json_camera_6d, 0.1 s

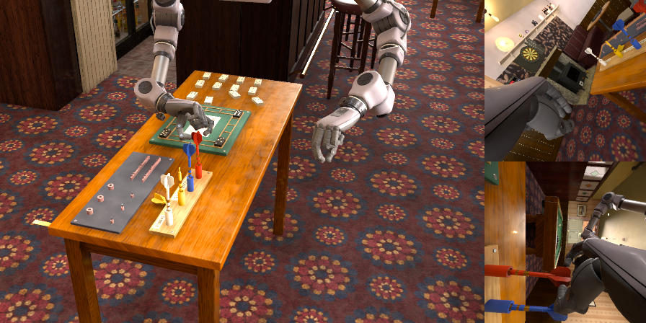R -131 -72 1621, 30 85 -42, 95 -31 6, 21, tips 15 21 108, 23 71 109, 5 43 74, -11 40 66, -27 38 60. L 214 -12 1421, -14 98 12, 84 6 54, 12, tips 15 -33 124, 22 -61 125, 5 -60 125, -11 -40 66, -27 -38 59. Base. Camera 940, 2 -85 -52
{"right": {"position": [-0.131, -0.072, 1.621], "rotation": [0.076, 0.420, 0.904, 0.950, -0.307, 0.063], "gripper": 0.021, "thumb": [0.015, 0.021, 0.108], "index": [0.023, 0.071, 0.109], "middle": [0.005, 0.043, 0.074], "ring": [-0.011, 0.040, 0.066], "little": [-0.027, 0.038, 0.060]}, "left": {"position": [0.214, -0.012, 1.421], "rotation": [-0.521, -0.178, 0.835, 0.841, 0.059, 0.538], "gripper": 0.012, "thumb": [0.015, -0.033, 0.124], "index": [0.022, -0.061, 0.125], "middle": [0.005, -0.060, 0.125], "ring": [-0.011, -0.040, 0.066], "little": [-0.027, -0.038, 0.059]}, "base": [0.000, 0.000, 0.000]}

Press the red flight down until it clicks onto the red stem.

{"right": {"position": [-0.131, -0.069, 1.624], "rotation": [0.075, 0.420, 0.904, 0.950, -0.306, 0.063], "gripper": 0.021, "thumb": [0.016, 0.021, 0.108], "index": [0.023, 0.071, 0.110], "middle": [0.005, 0.043, 0.075], "ring": [-0.011, 0.040, 0.066], "little": [-0.027, 0.038, 0.060]}, "left": {"position": [0.214, -0.012, 1.421], "rotation": [-0.521, -0.178, 0.835, 0.841, 0.059, 0.538], "gripper": 0.012, "thumb": [0.015, -0.033, 0.124], "index": [0.021, -0.060, 0.125], "middle": [0.005, -0.061, 0.125], "ring": [-0.011, -0.040, 0.066], "little": [-0.027, -0.038, 0.059]}, "base": [0.000, 0.000, 0.000]}
